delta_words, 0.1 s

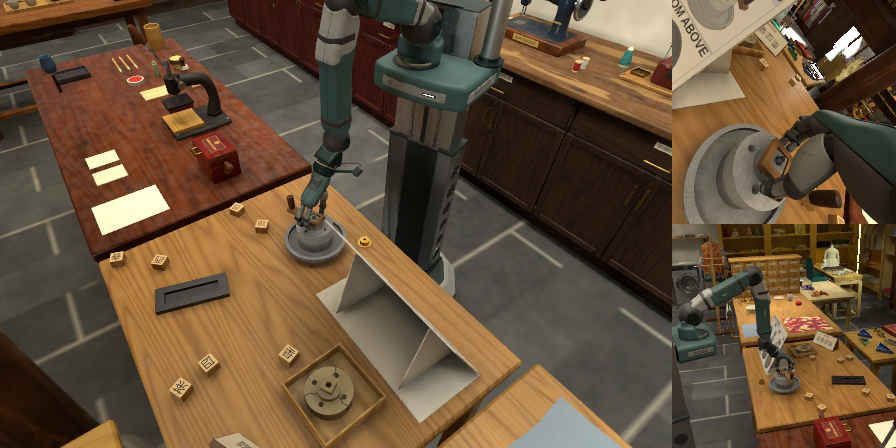R -76 846 898, -6 100 5, -60 1 -80, 56, tips 15 11 125, 21 82 126, 4 83 126. Base. Camera 958, -1 70 72, 100 1 0

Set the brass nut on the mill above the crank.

R left 1 down 1 away 1 open 4t500498500i500502500m500503500
